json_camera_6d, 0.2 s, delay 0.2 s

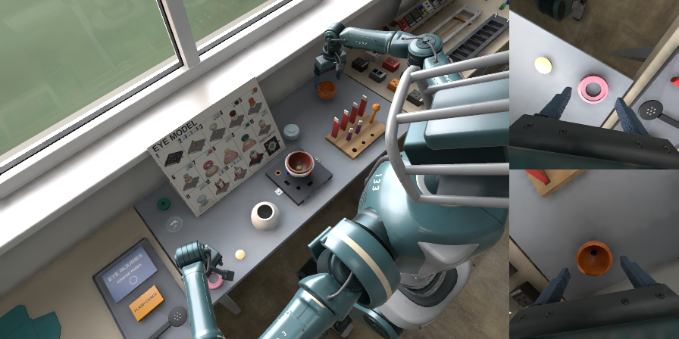R 293 -356 1225, 9 52 85, -90 40 -16, 92. L -132 314 904, 9 52 85, -56 73 -39, 79. Base. Camera 970, -9 -52 -85
{"right": {"position": [0.293, -0.356, 1.225], "rotation": [0.424, 0.750, -0.508, -0.901, 0.404, -0.156], "gripper": 0.092}, "left": {"position": [-0.132, 0.314, 0.904], "rotation": [0.824, 0.441, -0.355, -0.559, 0.733, -0.388], "gripper": 0.079}, "base": [0.000, 0.000, 0.000]}

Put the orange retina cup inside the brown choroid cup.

{"right": {"position": [0.293, -0.353, 1.228], "rotation": [0.425, 0.751, -0.506, -0.901, 0.406, -0.155], "gripper": 0.092}, "left": {"position": [-0.132, 0.314, 0.904], "rotation": [0.824, 0.441, -0.355, -0.559, 0.733, -0.388], "gripper": 0.079}, "base": [0.000, 0.000, 0.000]}
